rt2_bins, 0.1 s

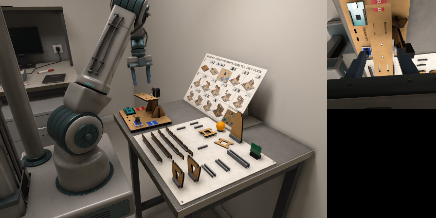R 388 387 1046, 0 -20 -98, 100 -2 0, 59. Base. Camera 63 -554 1370, 38 82 -43, 90 -43 -1

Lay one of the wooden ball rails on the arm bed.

0 128 127 130 128 128 128 119 128 128 128
